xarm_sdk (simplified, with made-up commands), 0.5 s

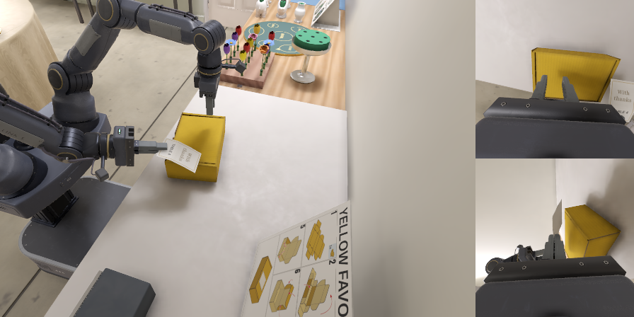R 530 -29 147, 86 46 -20, -21 -3 -98, 0. L 599 173 158, 0 0 -100, 19 -98 0, 30. Base. Camera 840 -496 686, -14 67 -73, 96 26 6
right.set_servo_cartesian([530.1, -29.3, 147.4, -101.6, 4.1, -62.5])
right.set_gripper_position(2)
left.set_servo_cartesian([599.0, 172.7, 158.5, -179.8, 0.0, 11.0])
left.set_gripper_position(231)
base.move(0.0, 0.0, 0.0)

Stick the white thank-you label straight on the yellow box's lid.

right.set_servo_cartesian([537.8, 75.4, 141.9, -101.4, 4.2, -59.6])
right.set_gripper_position(0)
left.set_servo_cartesian([598.9, 173.2, 158.4, -179.8, 0.0, 11.0])
base.move(0.2, 0.2, 0.0)
